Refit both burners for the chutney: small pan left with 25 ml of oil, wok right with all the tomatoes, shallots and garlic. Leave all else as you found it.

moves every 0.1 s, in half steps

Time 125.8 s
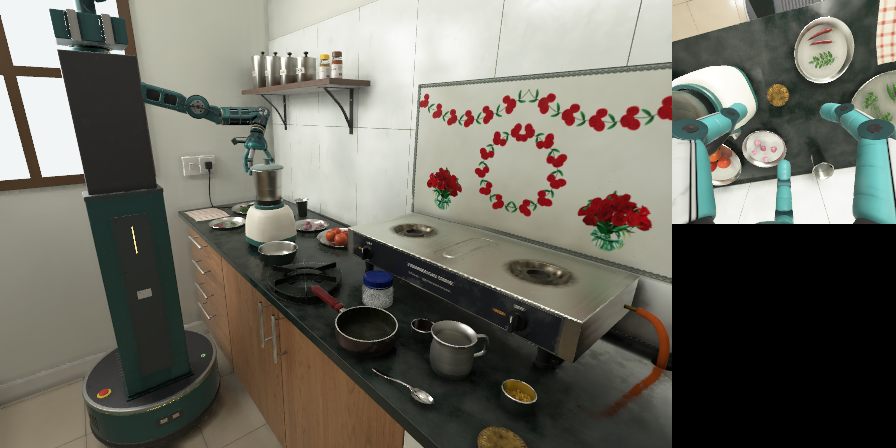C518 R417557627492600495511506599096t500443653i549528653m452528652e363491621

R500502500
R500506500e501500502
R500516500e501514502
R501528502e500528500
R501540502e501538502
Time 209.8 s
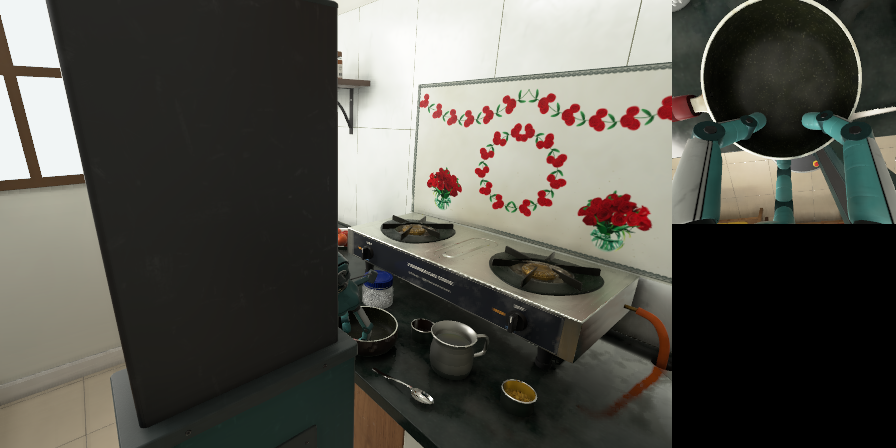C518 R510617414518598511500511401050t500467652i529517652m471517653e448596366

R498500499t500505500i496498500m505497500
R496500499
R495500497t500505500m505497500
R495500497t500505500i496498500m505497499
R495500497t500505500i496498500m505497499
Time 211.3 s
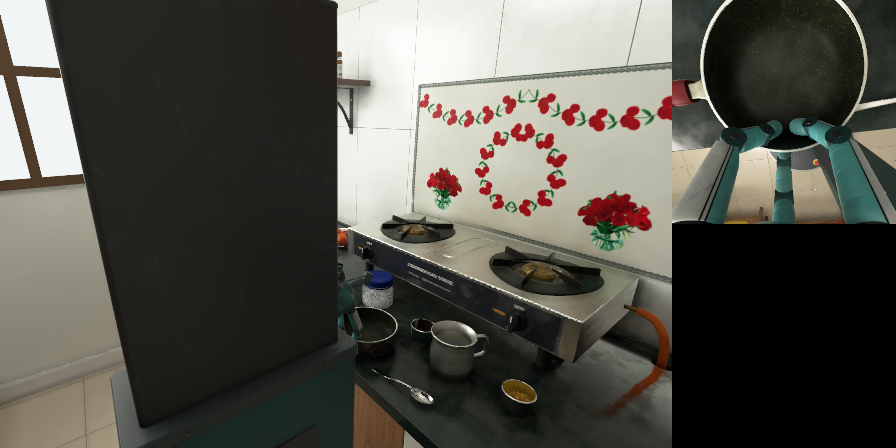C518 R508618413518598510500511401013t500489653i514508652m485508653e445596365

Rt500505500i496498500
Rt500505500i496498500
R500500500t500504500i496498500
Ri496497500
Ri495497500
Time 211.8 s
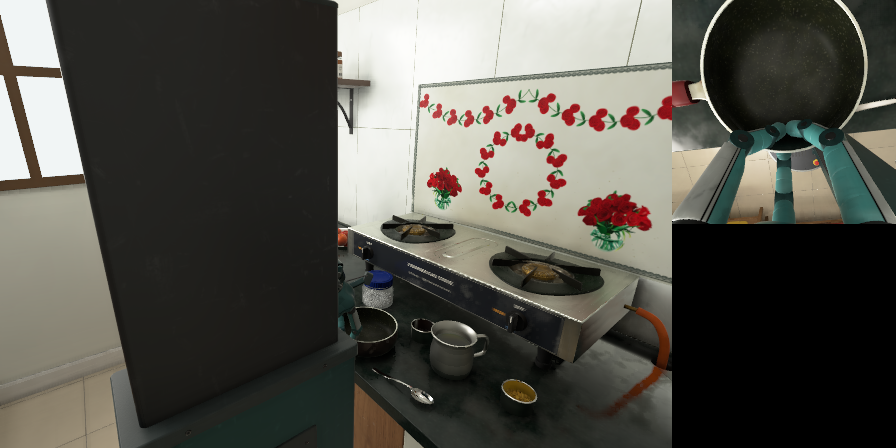C518 R508618413518598511500511401007t500494653i510506653m485509652e446596365

Ri495497500
Rt500502499i496498499
Rt500508496i491495494m509495496
Rt500515492i483490488m516491491
Rt500518489i479488484m521488487
hold
Rt500517490
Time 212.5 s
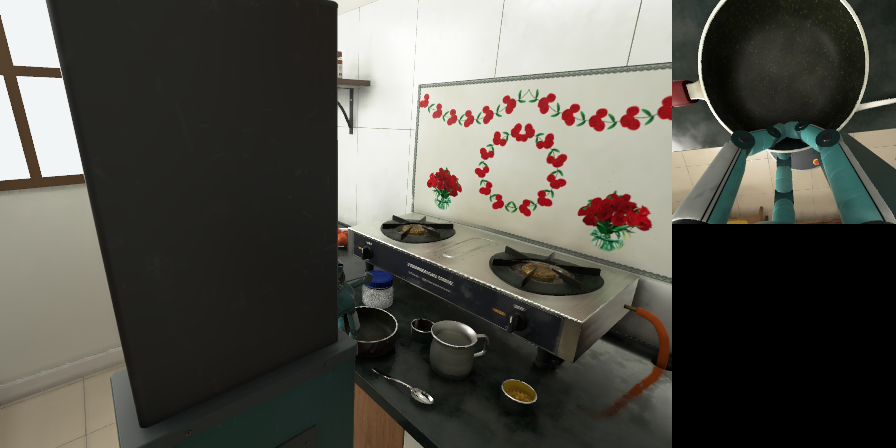C518 R508618413517598510500510401001t500496652i507504652m488507651e446596365

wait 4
R500496500
hold
hold
hold
R500474500
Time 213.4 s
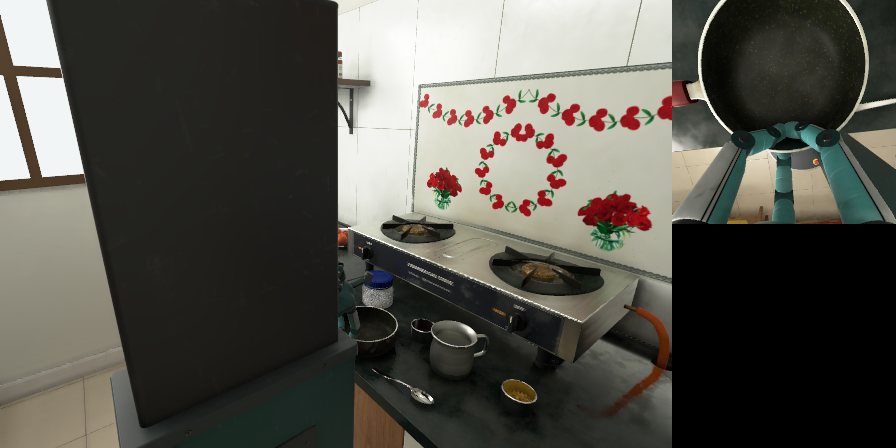C518 R508618413517598510500510401001t500496652i507504652m488507651e446596365

R501448504
R509424518t500518489i478487484m520488487
R519412532500498500500t500520487i476486481m523487484
R530416550500496500500t500522485i473485478m525486482
R536426565502496499500t500523485i472484477m526485481
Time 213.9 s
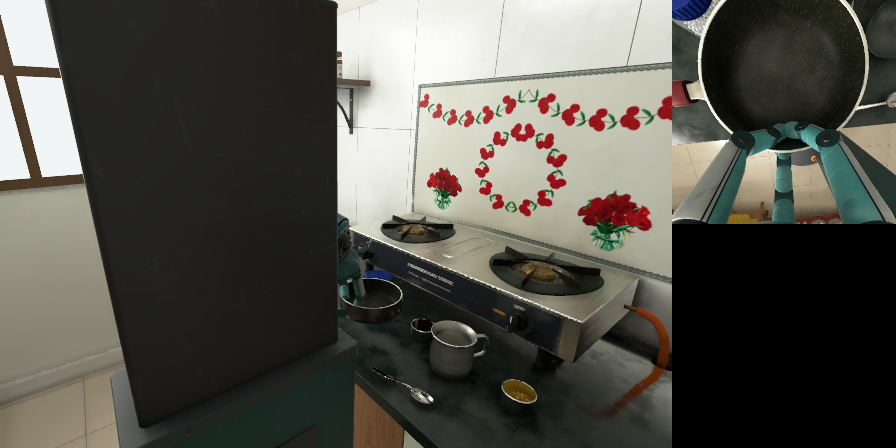C518 R511599419517598510501510401000t500496652i507504652m488507651e464595375

R538432572503496497500
R538432572507496496500
R538432571510496497500
R538432571510494497500
R541436574506494498500
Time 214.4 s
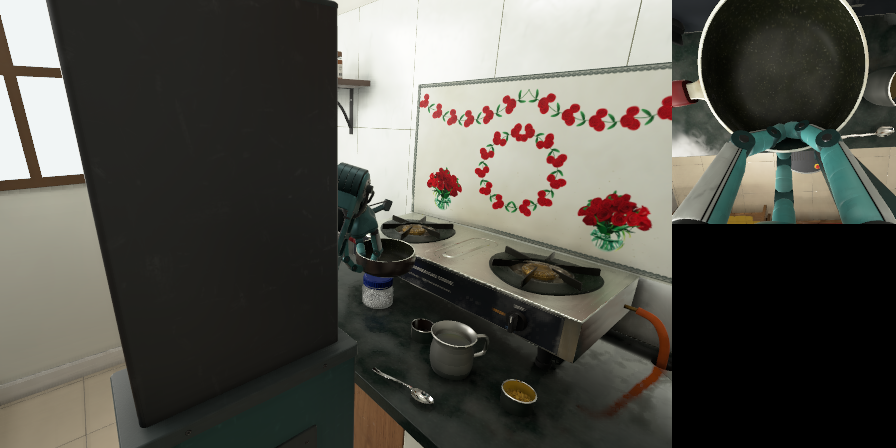C518 R522581439518597515505515401000t500497652i507504652m488507651e485585393

R541440576502494499500
R542446580496492499500
R543454584492492500500
R546462587496494499500
R548470586499494498500
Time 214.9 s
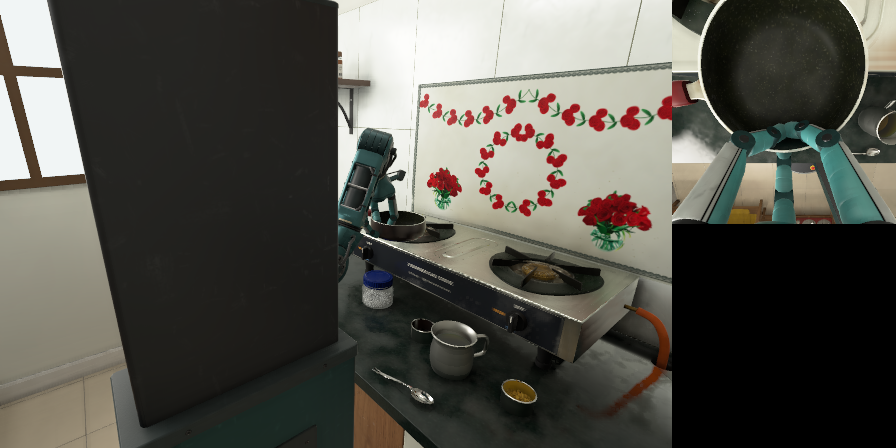C518 R534569461516598512511510401000t500497652i507504652m488507651e498567410

R549478588501494498500
R549486590503494497500
R550492592503494497500
R549496590504494499500
R545498583503496497500
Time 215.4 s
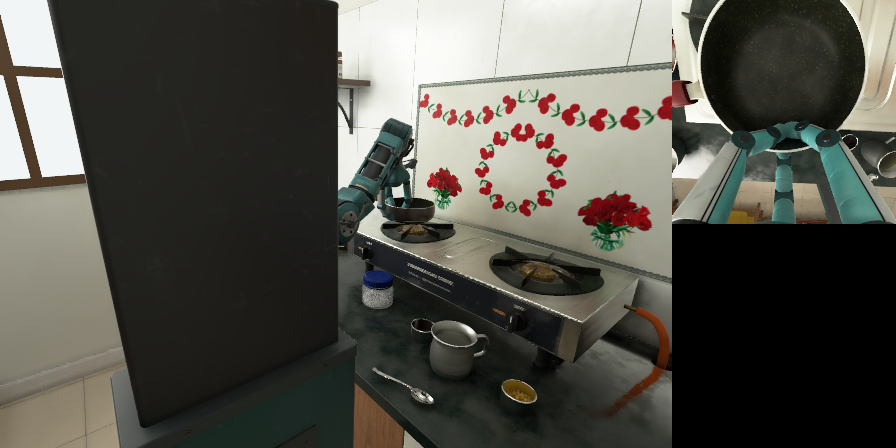C518 R547565486515598512517510402000t500497652i507504652m488507651e504549422

R540498570503496497500
R531498554
R523498539503498497500
R515498525503498497500
R510498514
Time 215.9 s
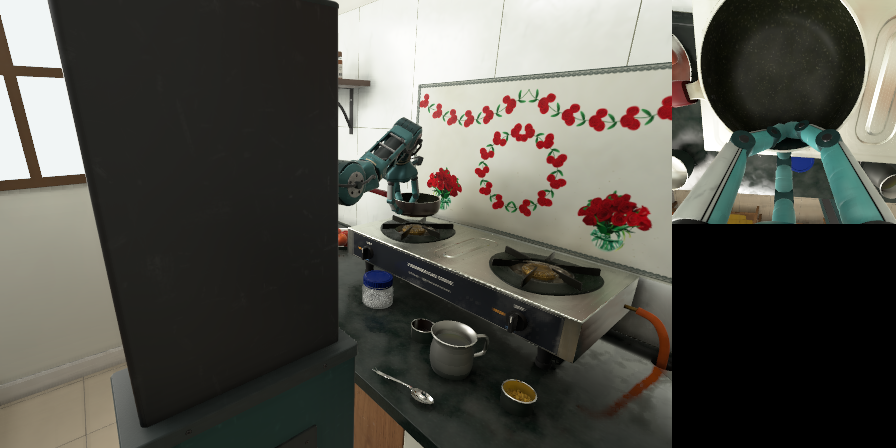C518 R554565499515598513520510402000t500497652i507504652m488507651e506532428

hold
hold
hold
hold
R500498500
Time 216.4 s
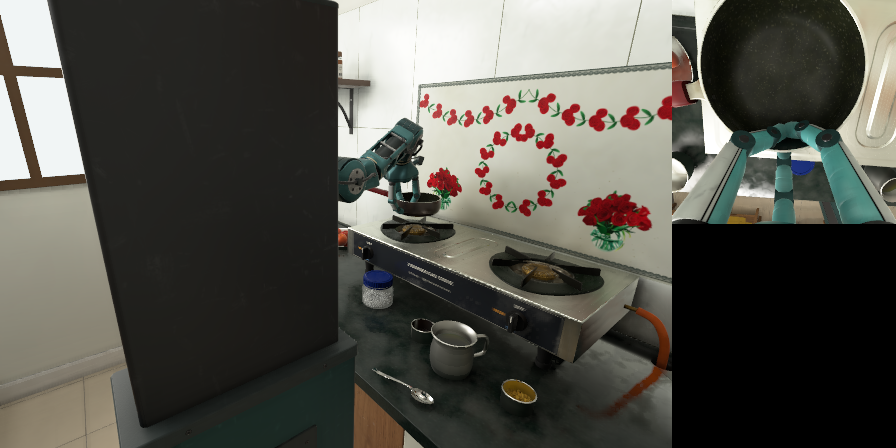C518 R555566500516598513520510403000t500497652i507504652m488507651e507531428

R500506500
R500522500
R500532500502500499500
R500532500
R500524500
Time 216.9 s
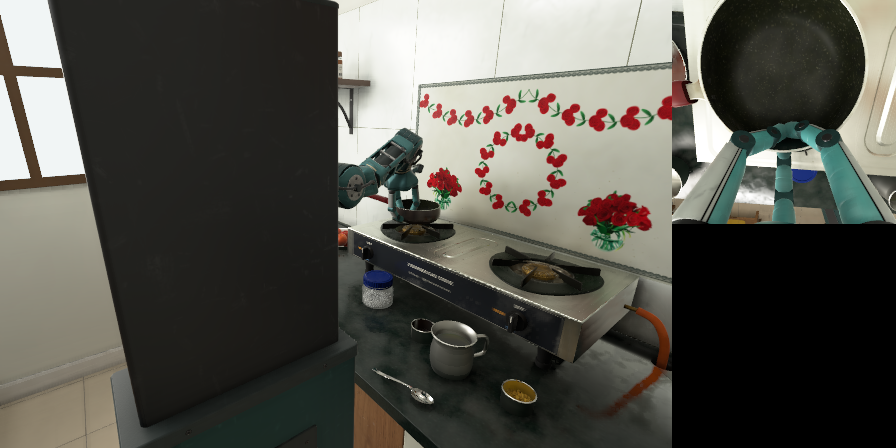C518 R555572500516598514520511403000t500497652i507504652m488507651e506534428

R499516498
R499506498
hold
R500498500
hold
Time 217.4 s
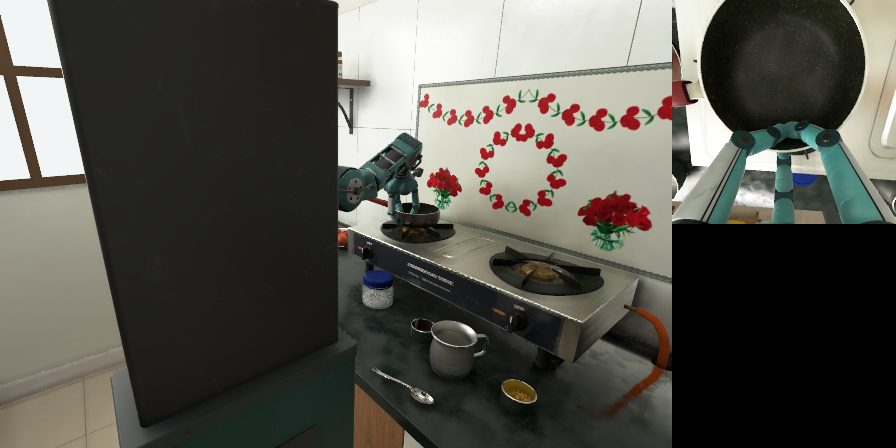C518 R555574500516598514520511403000t500497652i507504652m488507651e506535427

hold
R500498500500500500500t500518488i476486481m522487484
Rt500499496i493496492m508496493
R502496501t500479501i514508499m490506500
R503496503t500475501i521512500m483510501
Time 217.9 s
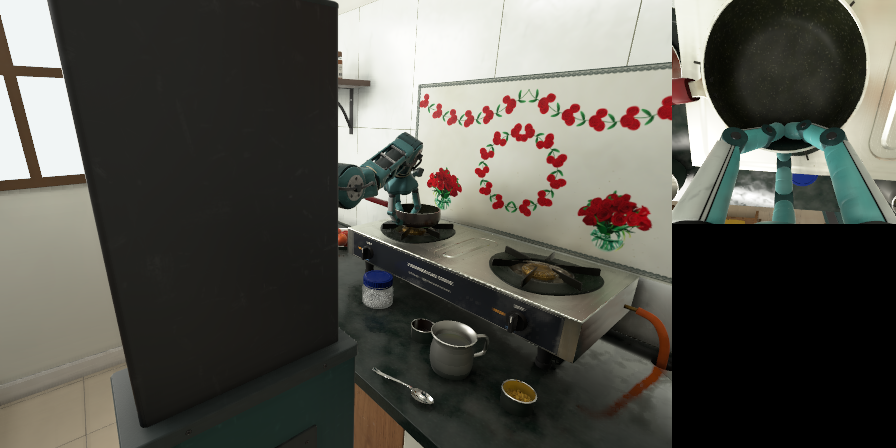C518 R555574500515598514520510403013t500486651i510506650m484509650e506534428

R505496503t500476501i525515502m482511502
R505500503t500484500i516509502
R505500505t500493500i506503501m496503501
R505498505
R503500503m502499500
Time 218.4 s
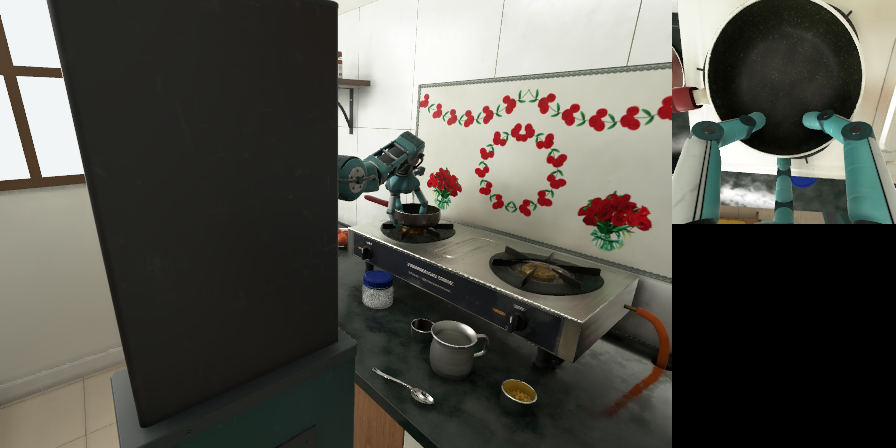C518 R557574502515598514520510403052t500466652i530517652m470517653e507530428

R502496501t500501500
R498480499
R495462495
R492454492
R492450492
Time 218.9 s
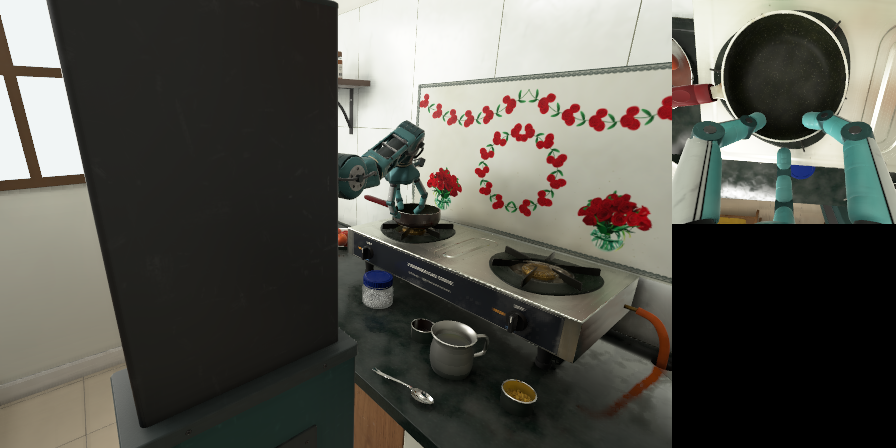C518 R556566501516598514520511403050t500467652i529517652m471517652e507529429

R492458494
R495466495
R495480497
R498486499
hold
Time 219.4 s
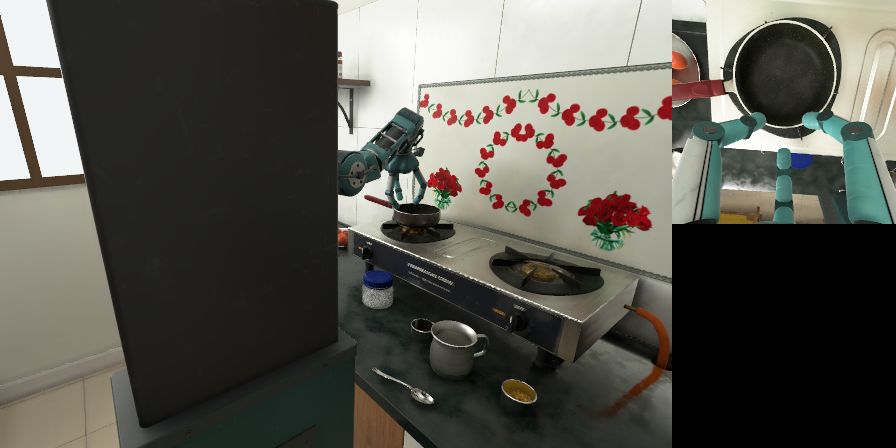C518 R555559500516598514520511403050t500467652i529517652m471517652e507528429

hold
hold
hold
R502500477500504500500t500494500i505503500m495503500
R503500449499510502500t500488500i510506500m490506500
R506506422499518504500t500484500i514508500m486508500
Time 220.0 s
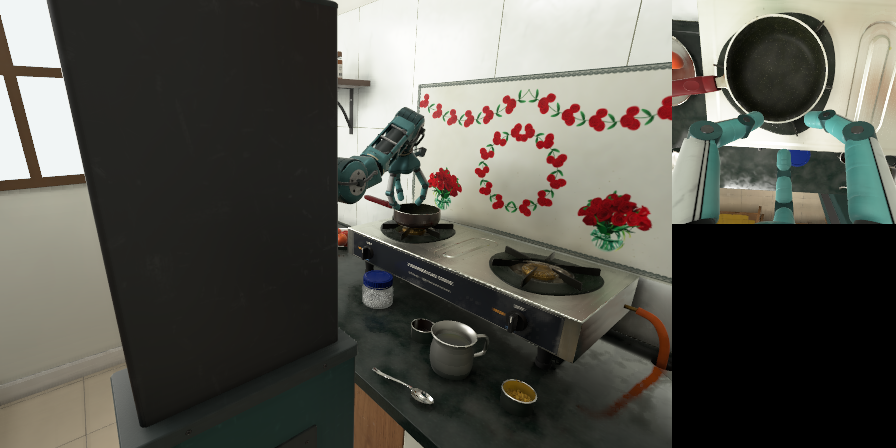C518 R555559495516598513516510402060t500462652i533519653m467519653e508533427

R508508407500522506500t500482500i515509500m484509500
R510514398498524507500t500483500i515509500m484509500
R508518398496524507500
R508524398496524507500
R508530400496522507500
